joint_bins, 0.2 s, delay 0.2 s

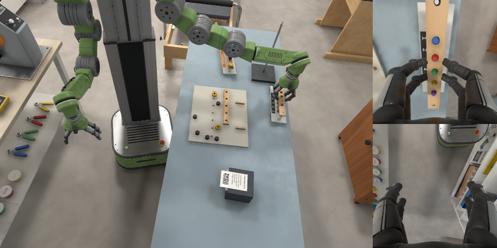R joints 11 -29 69 74 119 149 18, 423 -263 62, 0 0 -100, 0 100 0, 126, tips 18 -74 147, 18 74 147, -18 74 147, -18 -74 147. L joints 66 58 7 28 143 113 -32, 334 761 76, 0 0 -100, 33 95 0, 26, tips 19 21 146, 18 -21 145, -18 -21 146, -18 20 146. Torso joints 694. Base. Camera 1169 34 1143, -56 15 -82, 18 98 5

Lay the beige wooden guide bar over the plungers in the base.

128 128 128 128 128 128 128 255 128 128 128 128 128 128 128 128 128 128 128 128 128 129 126 127 130 125 130 22 128 128 128 128 128 128 128 128 128 128 128 128 128 128 128 128
